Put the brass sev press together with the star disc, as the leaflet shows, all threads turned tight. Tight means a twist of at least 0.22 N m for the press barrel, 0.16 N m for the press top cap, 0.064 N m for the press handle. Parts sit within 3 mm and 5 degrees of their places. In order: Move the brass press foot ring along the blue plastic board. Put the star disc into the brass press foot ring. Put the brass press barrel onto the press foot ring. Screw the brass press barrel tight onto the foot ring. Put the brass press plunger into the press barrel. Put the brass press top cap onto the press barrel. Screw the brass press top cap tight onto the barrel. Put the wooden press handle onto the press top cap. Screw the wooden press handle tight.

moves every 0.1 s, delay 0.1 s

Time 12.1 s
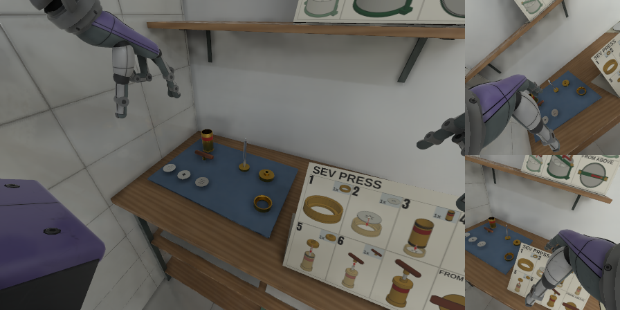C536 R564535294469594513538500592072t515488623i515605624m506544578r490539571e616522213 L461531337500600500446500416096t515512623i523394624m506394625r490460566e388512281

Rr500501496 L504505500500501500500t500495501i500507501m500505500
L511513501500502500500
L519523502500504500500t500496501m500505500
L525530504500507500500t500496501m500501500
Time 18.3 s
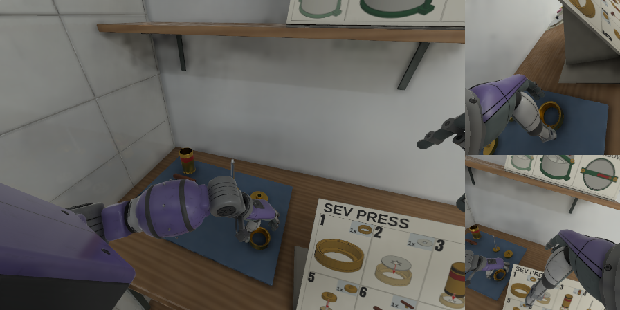C536 R564536293469594513538500592072t515488623i515606624m506544575r490540566e616522213 L520628329500600500411500454073t515496625i523408626m507408625r490460566e425583302

L500506500
L500505500
L500506500
L500506500
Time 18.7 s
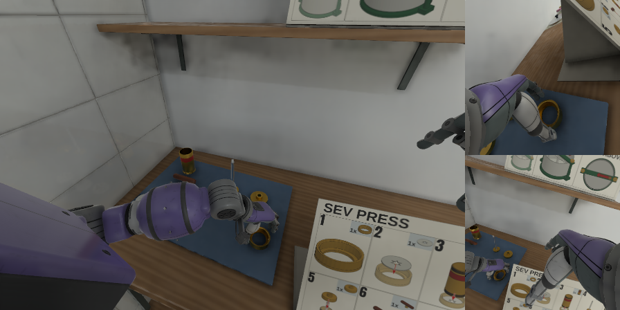C536 R564536293469594513538500592072t515488623i515606624m506544575r490540566e616522213 L520631329500600500411500454075t515498625i523408626m507408625r490460566e425584302

L499506500
L500506500
L500505499
L500504499
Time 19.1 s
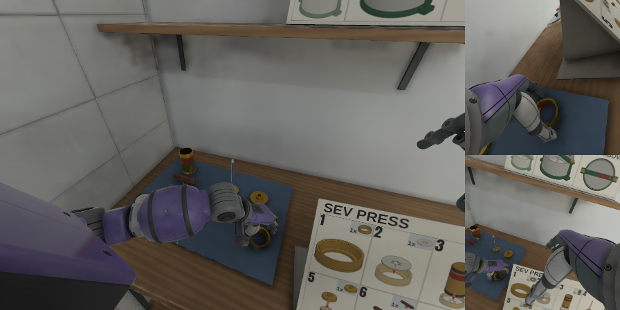C536 R564536293469594513538500592072t515488623i515606624m506544575r490540566e616522213 L520633329500600500411500454075t515498625i523408626m507408625r490460566e425585301

L500503500
L500503500
L500503500
L500503500
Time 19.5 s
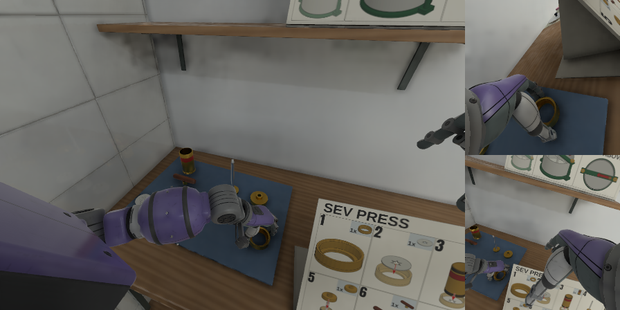C536 R564536293469594513538500592072t515488623i515606624m506544575r490540566e616522213 L520635329500600500411500454075t515498625i523408626m507408625r490460566e425585301

L500503500
L500503500
L500502500
L500502500
